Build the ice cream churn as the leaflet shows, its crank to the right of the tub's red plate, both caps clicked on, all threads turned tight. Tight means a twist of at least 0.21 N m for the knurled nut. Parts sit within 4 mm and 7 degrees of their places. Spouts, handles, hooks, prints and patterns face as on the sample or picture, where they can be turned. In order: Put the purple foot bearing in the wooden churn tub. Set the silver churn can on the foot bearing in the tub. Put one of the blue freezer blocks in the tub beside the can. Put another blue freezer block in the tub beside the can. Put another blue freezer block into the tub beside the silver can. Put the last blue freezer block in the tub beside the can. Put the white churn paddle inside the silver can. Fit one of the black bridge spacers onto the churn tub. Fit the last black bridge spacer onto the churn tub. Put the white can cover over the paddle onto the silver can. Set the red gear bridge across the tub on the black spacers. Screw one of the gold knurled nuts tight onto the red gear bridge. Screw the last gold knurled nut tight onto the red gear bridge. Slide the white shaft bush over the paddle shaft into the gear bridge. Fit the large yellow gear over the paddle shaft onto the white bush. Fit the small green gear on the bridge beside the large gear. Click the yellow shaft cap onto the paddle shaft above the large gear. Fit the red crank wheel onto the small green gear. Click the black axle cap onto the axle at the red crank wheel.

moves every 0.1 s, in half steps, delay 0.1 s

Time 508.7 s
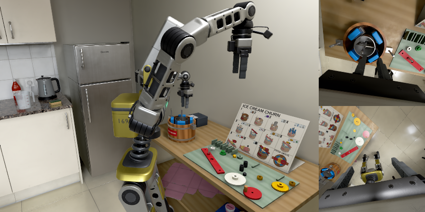C518 R572540456500600500487500401110e513509422 L542622614500600500553500415030e468566614

L559520423500524500500
L559522421500524500500
L559524421500524500500
L559526423500524498506
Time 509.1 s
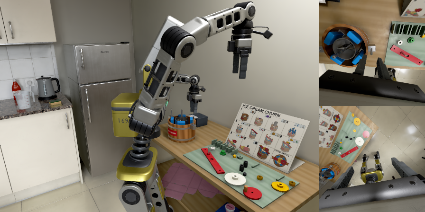C518 R572540456500600500487500401110e513509421 L555626597499600500537500407030e484568619

L559530423500522498500
L557532423498522500500
L557534425498524500500
L557534425500524500500
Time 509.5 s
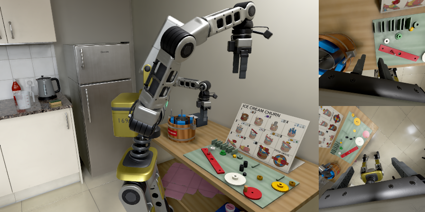C518 R572540456500600500487500401110e513509421 L569634578499600500517500402036e511576619

L557534425500522500500
L557536425500522498500
L557536425500522498500
L559534425500522500500
